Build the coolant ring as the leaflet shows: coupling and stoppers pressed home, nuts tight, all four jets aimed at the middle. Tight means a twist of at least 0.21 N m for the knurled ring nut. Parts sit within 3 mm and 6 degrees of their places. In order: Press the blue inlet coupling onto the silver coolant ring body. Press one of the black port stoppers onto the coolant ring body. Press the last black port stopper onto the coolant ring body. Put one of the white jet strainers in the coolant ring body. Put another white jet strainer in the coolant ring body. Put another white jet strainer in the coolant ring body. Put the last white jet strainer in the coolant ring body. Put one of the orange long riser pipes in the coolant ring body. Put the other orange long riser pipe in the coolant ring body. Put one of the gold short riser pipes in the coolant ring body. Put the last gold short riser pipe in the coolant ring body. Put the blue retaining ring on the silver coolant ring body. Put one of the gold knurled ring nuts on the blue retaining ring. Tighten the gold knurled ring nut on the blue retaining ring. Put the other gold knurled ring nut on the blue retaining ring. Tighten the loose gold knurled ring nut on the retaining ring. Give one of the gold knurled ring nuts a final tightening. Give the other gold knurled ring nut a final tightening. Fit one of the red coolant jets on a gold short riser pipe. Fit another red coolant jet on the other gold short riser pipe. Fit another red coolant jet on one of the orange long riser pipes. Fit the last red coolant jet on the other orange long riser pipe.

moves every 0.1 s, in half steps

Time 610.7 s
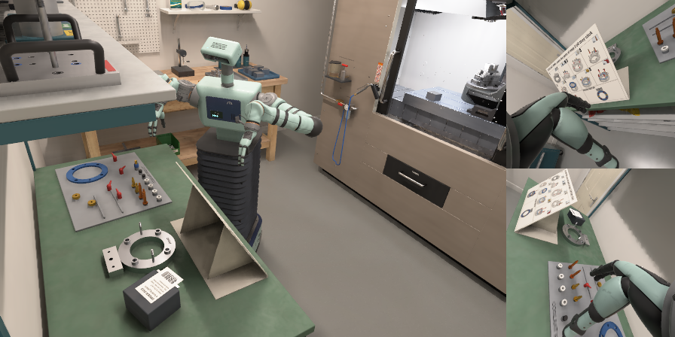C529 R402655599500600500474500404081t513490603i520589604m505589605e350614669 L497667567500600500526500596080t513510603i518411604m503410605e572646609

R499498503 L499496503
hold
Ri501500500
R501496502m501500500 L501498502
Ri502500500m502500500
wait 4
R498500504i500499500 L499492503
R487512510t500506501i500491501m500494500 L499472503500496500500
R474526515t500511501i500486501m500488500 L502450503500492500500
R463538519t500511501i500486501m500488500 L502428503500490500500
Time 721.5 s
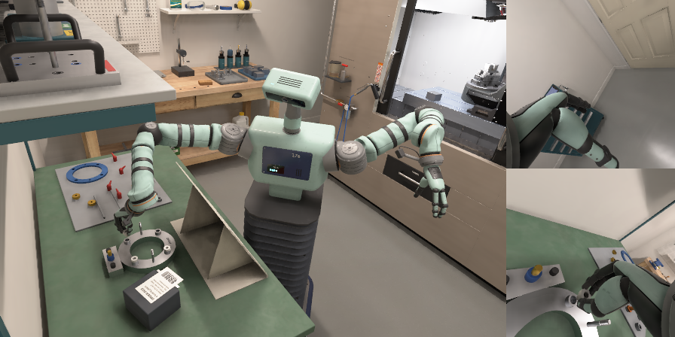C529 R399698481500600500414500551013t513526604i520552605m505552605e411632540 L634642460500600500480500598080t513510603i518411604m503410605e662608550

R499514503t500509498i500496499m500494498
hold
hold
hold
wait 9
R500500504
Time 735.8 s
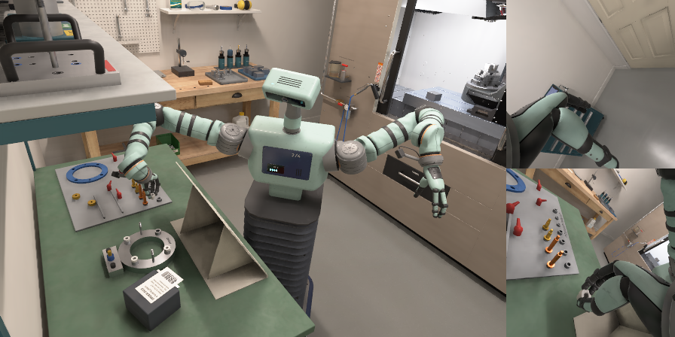C529 R413685518501600501533499594013t514527605i520551605m506553606e410624567 L634642460500600500480500598080t513510603i518411604m503410605e662608549

R540498406498494501500
R536498410498492501500
R531512422
R524532439498494501500
R516544462
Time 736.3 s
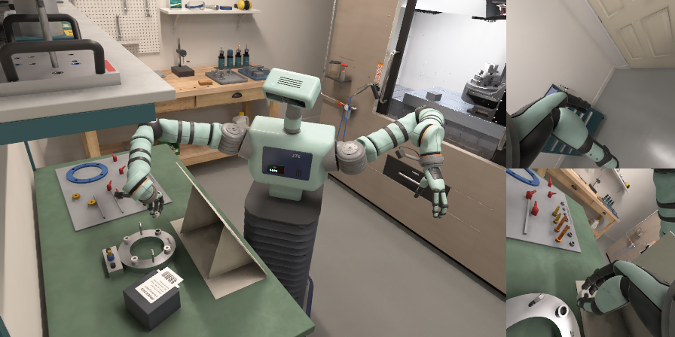C529 R422691497500600501527499596013t514527605i520551605m506553606e411628544 L634642460500600500480500598080t513510603i518411604m503410605e662608549

R508548485497498499500
R503542496
R500534500
R501522502t500513496i499495499m500492497
R501508502t499511497i499496499m500493497
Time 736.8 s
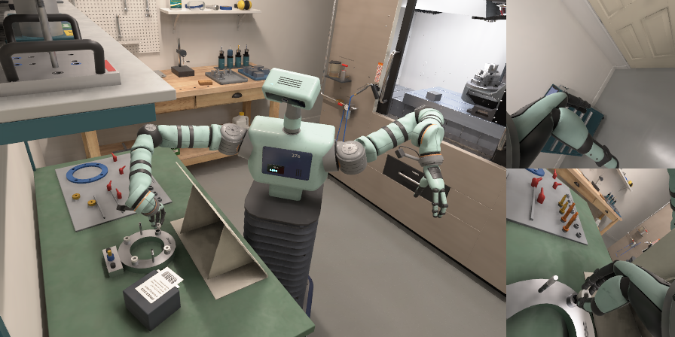C529 R422700495501600500527500596013t514527605i520551605m506553606e411634540 L634642460500600500480500598080t513510603i518411604m503410605e662608550

hold
hold
hold
hold
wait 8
R499500503
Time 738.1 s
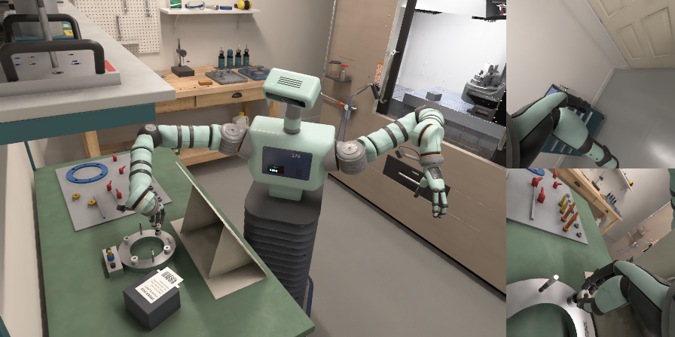C529 R422700495500600500527500596013t513526605i520551605m506553606e411634540 L634642460500600500480500598080t513510603i518411604m503410605e662608549

R496502502
R496502502t501512496i499497499
R496500502
R498502501
R499502503
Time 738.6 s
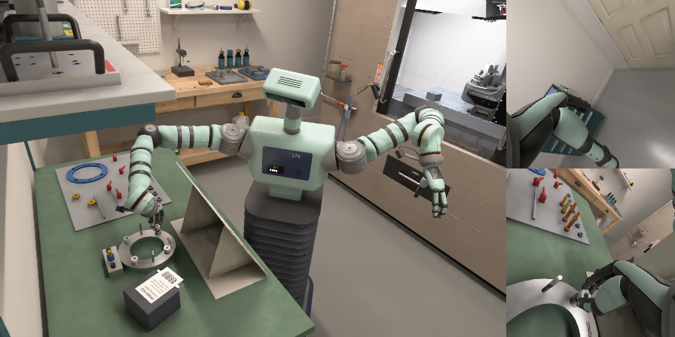C529 R421702495500600500527500596013t514527605i520551605m506553606e411635540 L634642460500600500480500598080t513510603i518411604m503410605e662608549

R501502502
R501502502
hold
hold
hold
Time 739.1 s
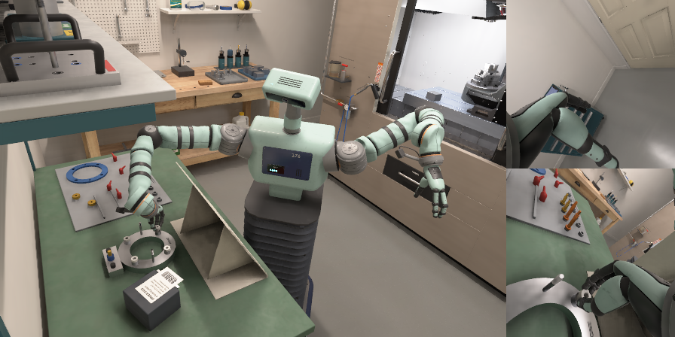C529 R421702495500600500527500596013t514527605i520551605m506553606e411635539 L634642460500600500480500598080t513510603i518411604m503410605e662608549

hold
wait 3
R501500502
R501504502
R499504503
R499504503
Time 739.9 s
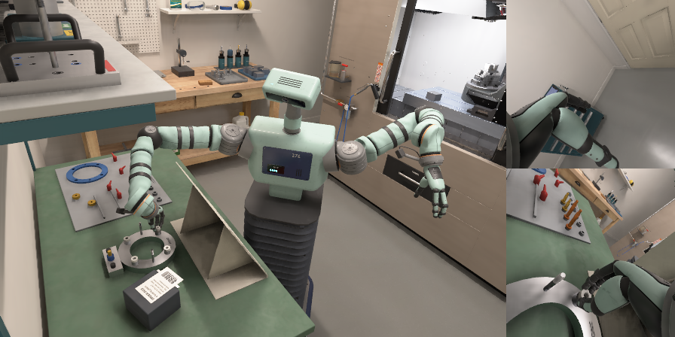C529 R421704495500600500527500596013t514527605i520551605m506553606e411635539 L634642460500600500480500598080t513510603i518411604m503410605e662608549

R501506502
R501506502
R499504503
hold
hold
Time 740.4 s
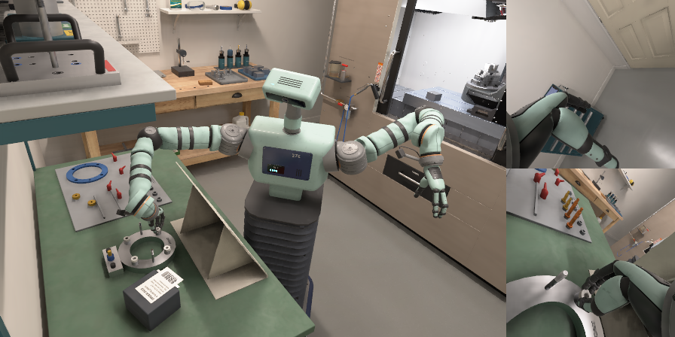C529 R422705495500600500527500596013t514527605i520551605m506553606e411636539 L634642460500600500480500598080t513510603i518411604m503410605e662608549

Ri499495499m499492497
hold
hold
Rt500506498i500498499m500496498
Rt500501500i500501500m501500500
Rt500499500m500501500
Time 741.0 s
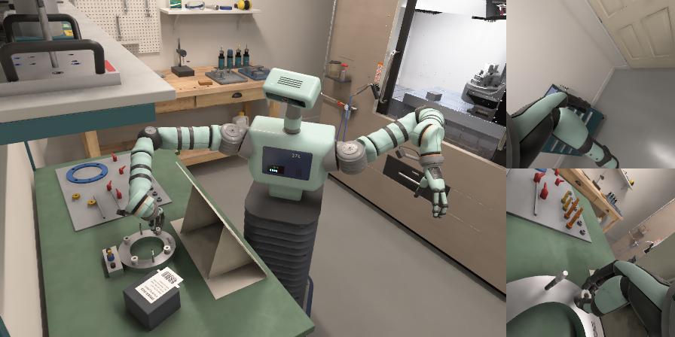C529 R421705495500600500527500596015t513525605i520552605m506553606e411636539 L634642460500600500480500598080t513510603i518411604m503410605e662608549

Rt500499500i500502500m500502500
Rt500498500i500503500m500502500
Rt500498500i500503500m500503500
Rt500492500i500508500m500508500
Ri500508500
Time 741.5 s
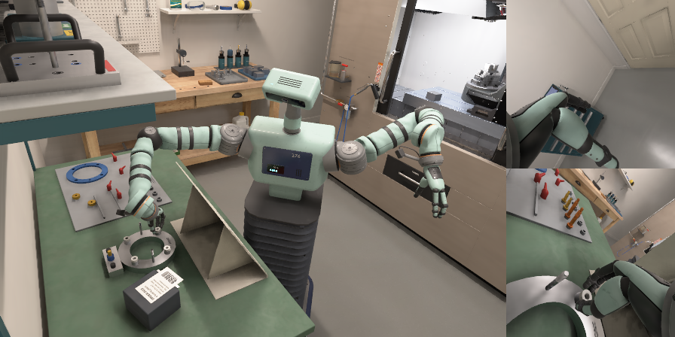C529 R421705495500600500527500596026t513520605i520557605m506559606e411636539 L634642460500600500480500598080t513510603i518411604m503410605e662608549

hold
hold
hold
hold
R501486502
R501464502
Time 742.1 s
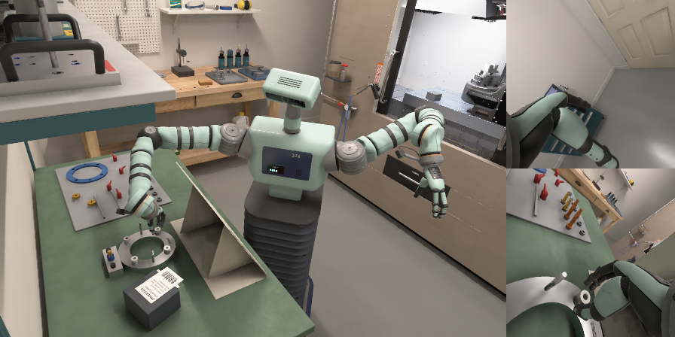C529 R421703495500600500527500596034t513516605i520562605m506563606e411636539 L634642460500600500480500598080t513510603i518411604m503410605e662608549

R498444505500494500500
R493432517500482500500
R485436535500474500500
R473450555500468500500
R465468571502464499500
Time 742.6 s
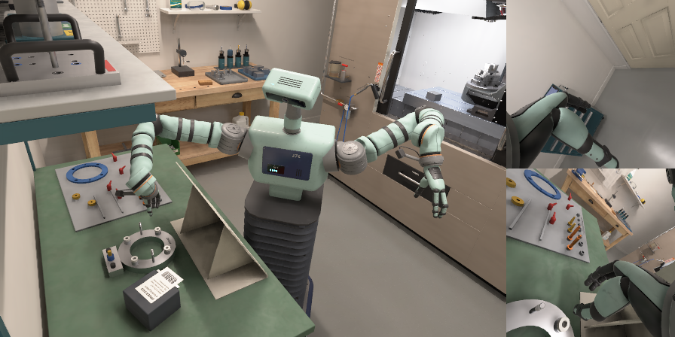C529 R417688504501600499505501600034t513516605i520562605m506563606e410626548 L634642460500600500480500598080t513510603i518411604m503410605e662608549

R462486577503464501500
R460494578501464502500
R461498580501464502500
R463498579503464501500
R463498579503466501500
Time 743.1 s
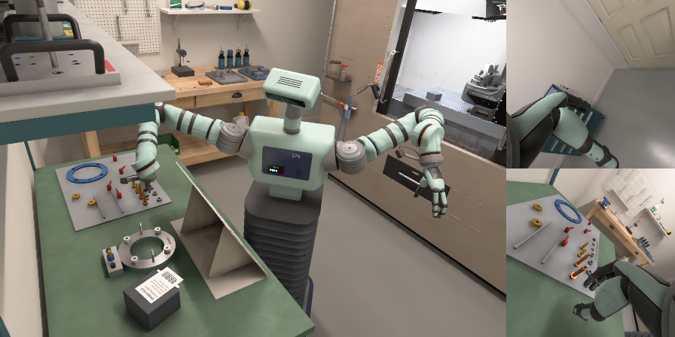C529 R406687526500600500471500596034t513516605i520562605m506563606e411622570 L634642460500600500480500598080t513510603i518411604m503410605e662608549

R463498574500466500500
R467498570500468500500
R471502561501476502500
R475508552501488502500
R483514536500494500500
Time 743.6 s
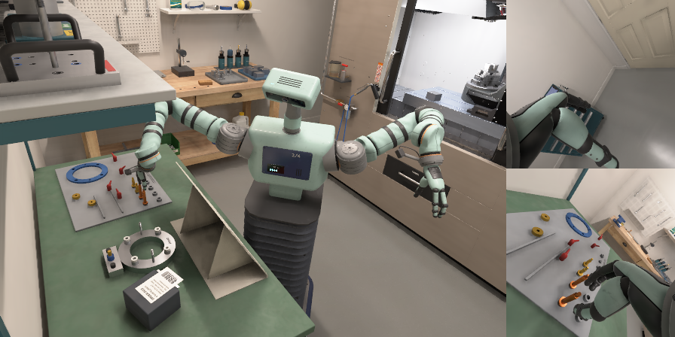C529 R398689542500600500451500587034t513516605i520562605m506563606e417620590 L634642460500600500480500598080t513510603i518411604m503410605e662608549

R492520520
R498518508
hold
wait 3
R501498502
hold
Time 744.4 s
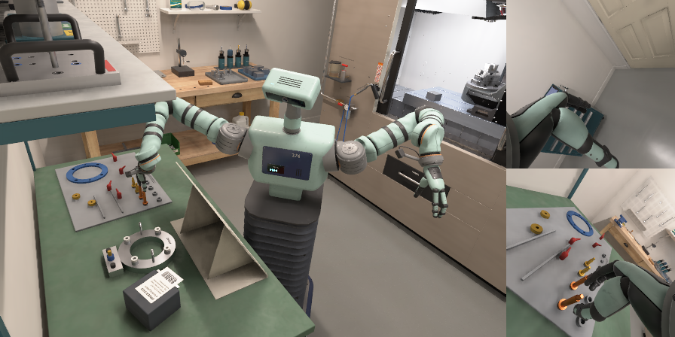C529 R397692544500600500450500587034t513516605i520562605m506563606e417621591 L634642460500600500480500598080t513510603i518411604m503410605e662608549

hold
hold
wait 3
R502516504t500506500i500495500m500494500
R500534504
R499538503t500503499i500499500m499498499
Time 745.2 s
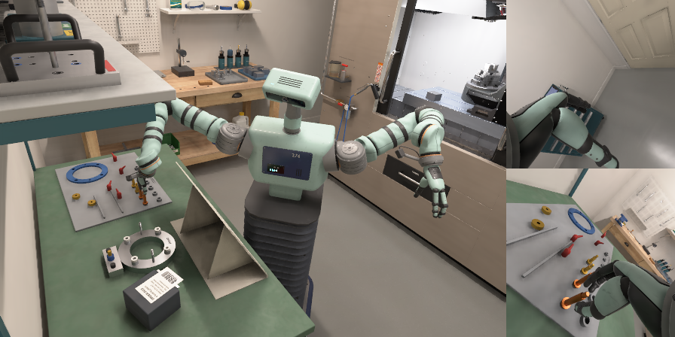C529 R397698544500600500450500587025t513521605i520558605m506558606e416621590 L634642460500600500480500598080t513510603i518411604m503410605e662608549

R501536502501502502500t500507498i500497499m499497498
R503530501t499501500i500499500m500499500
R501520502500500500500i500498500
R501508502
Rt500499500
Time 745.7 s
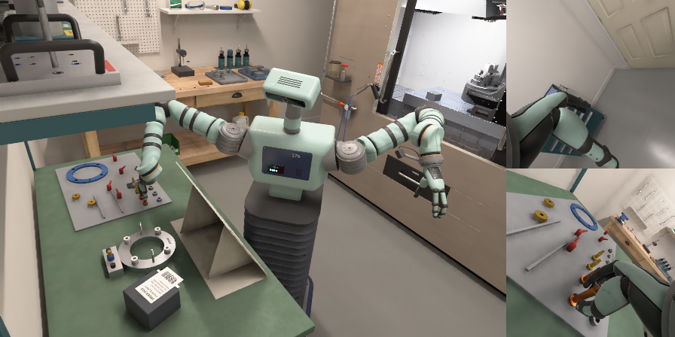C529 R397704544500600500451499587022t512522605i520557605m506557606e414622585 L634642460500600500480500598080t513510603i518411604m503410605e662608549

hold
hold
Rt500505500i500495500m500494500
hold
Ri500495500m500494499
Rt500504500i500495500m500494499
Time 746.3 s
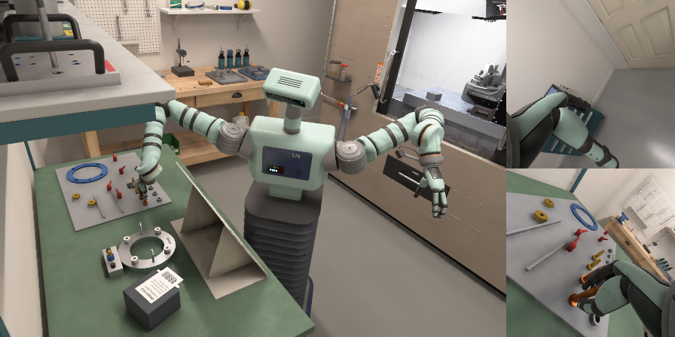C529 R397704544500600500451500587012t513527604i520552605m506551605e414622586 L634642460500600500480500598080t513510603i518411604m503410605e662608549

Rt500504500i500495500m500494500
Rt500504500i500495500
Rt500501500i500495500m500499500
Rt500503499i500498499m499498499
R501498502t501510497i499496498m499495497
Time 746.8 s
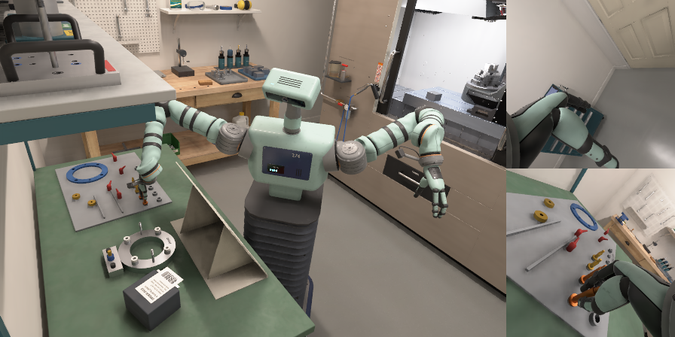C529 R397704544500600500451500587007t513528605i520547606m505547605e414622586 L634642460500600500480500598080t513510603i518411604m503410605e662608549

Rt501513496i499496498m499494497
hold
Ri499494498
Ri498494498
hold
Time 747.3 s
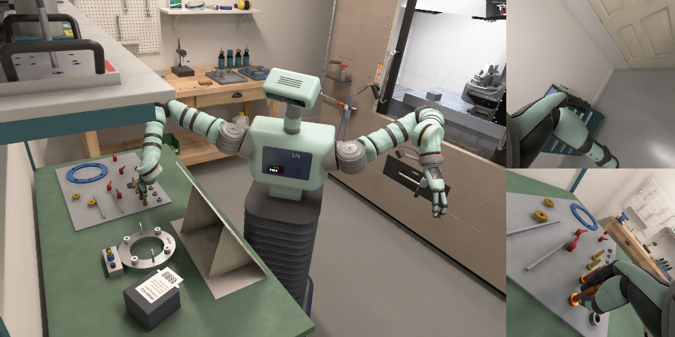C529 R397704544500600500451500587004t513531604i520548605m505545605e414622586 L634642460500600500480500598080t513510603i518411604m503410605e662608549

hold
R501494502
R501488502
R501474502e504504516
R501460502
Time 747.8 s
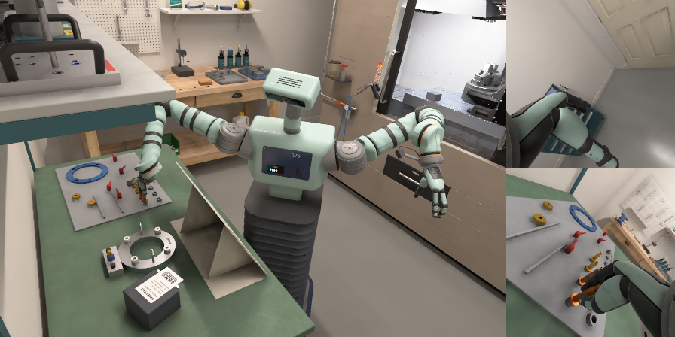C529 R397701544500600500451500587004t513531604i520548606m505545605e415622587 L634642460500600500480500598080t513510603i518411604m503410605e662608549

R502446504
R502438504t501511496i499492497
R501438502t501512495m500495498
R501444502t501514495i498490496
R500452500m500494497
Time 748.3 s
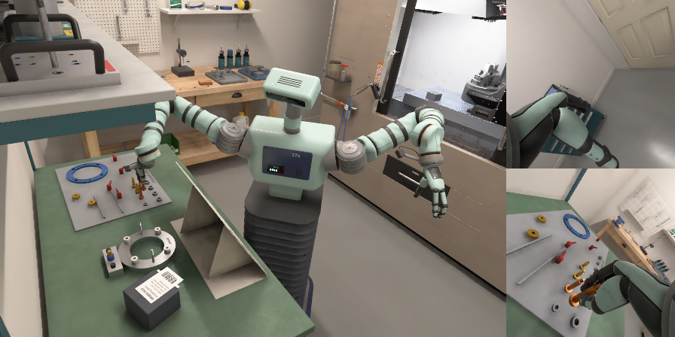C529 R397685544500600500451500587003t512532604i521547605m505545605e418620593 L634642460500600500480500598080t513510603i518411604m503410605e662608549

R500460500
R501476502t502512496i498491497m500495498
Rt501509497i498492497m500496499
hold
hold
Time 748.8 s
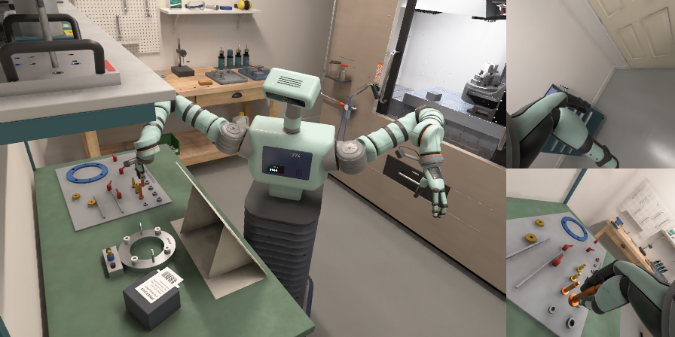C529 R397682544500600500451500587003t512531604i521547605m505545605e419619594 L634642460500600500480500598080t513510603i518411604m503410605e662608549

Rm500496498
Re497514504
R501496502e495526507
Re495528507
Re495526503
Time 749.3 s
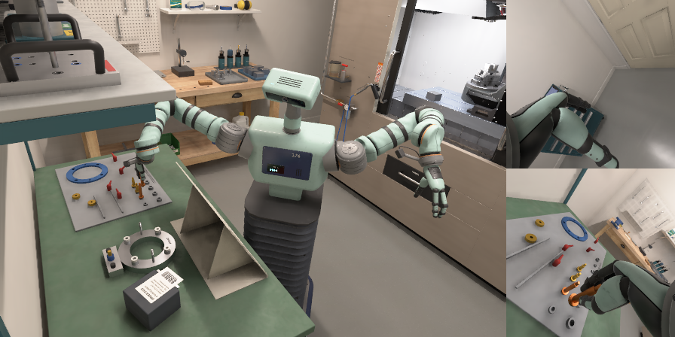C529 R397682544500600500451500587003t512531604i521547605m505545605e418623595 L634642460500600500480500598080t513510603i518411604m503410605e662608549

Re496526505
hold
hold
hold
R505490484
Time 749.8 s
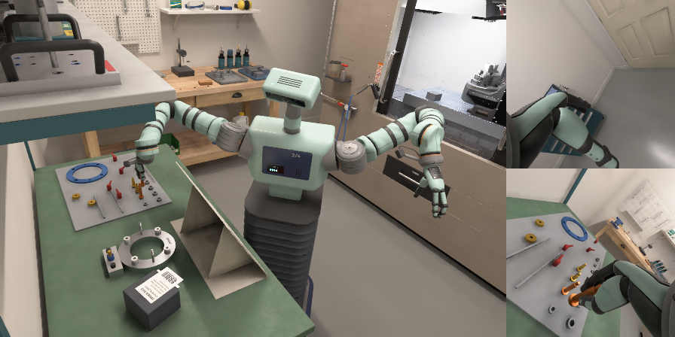C529 R397681544500600500451500587003t512531604i521547605m505545605e418626596 L634642460500600500480500598080t513510603i518411604m503410605e662608549

R509484461500498500500
R513488439500488500500
R515492422500478500500
R516494412500470500500t502511497i497492497
R518496406497466499500t502513495i497491496m500495497
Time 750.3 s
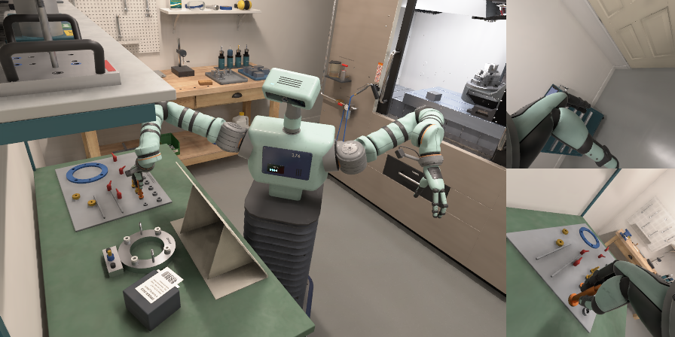C529 R400680523500600501436499577003t512531604i520547605m505545605e412622579 L634642460500600500480500598080t513510603i518411604m503410605e662608549

R520496406497464499500t503514495i497490496
R520496406498464501500t503515494
R520496406498464501500e502480419
R519496404497462499500t502515494
R519496404497462499500
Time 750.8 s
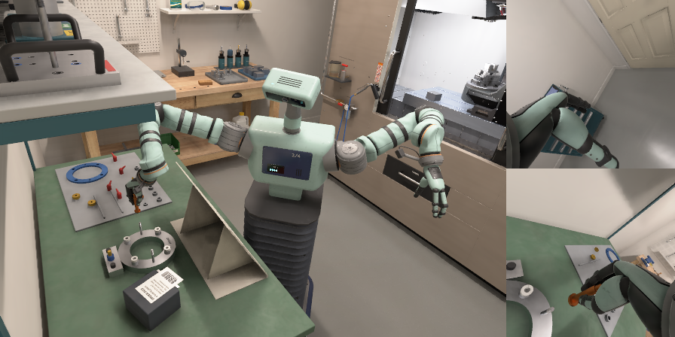C529 R405680496500600501414500550003t513531604i520548606m505545605e412617557 L634642460500600500480500598080t513510603i518411604m503410605e662608549

R519498404497462499500
R519496404497462499500
R520496406498464501500
R518496406498464501500t501514495i498488495
R516502412497466499500
